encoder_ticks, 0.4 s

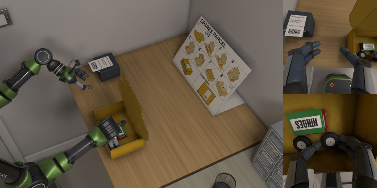R joints -14 11 87 37 -82 102, 544 -45 783, 11 0 -99, -1 -100 0, 44, tips 0 -31 145, 12 30 146, -12 29 146. L joints 14 -8 122 49 -86 69, 535 228 919, 67 0 -74, -1 -100 0, 49, tips 0 34 146, 12 -32 147, -12 -32 147. Torso joints 616. Base. Camera 330 -824 2121, 26 57 -78, 91 -42 0
1894,2168,3043,2472,1110,3205,44,0,-31,145,12,30,146,-12,29,146,2211,1959,3434,2604,1071,2828,49,0,34,146,12,-32,147,-12,-32,147,616,0,0,2048

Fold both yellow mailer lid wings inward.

1880,2099,3249,2434,1114,3207,65,0,-42,145,12,41,146,-12,41,146,2211,1959,3435,2604,1071,2828,50,0,34,146,12,-33,147,-12,-33,147,615,0,0,2048
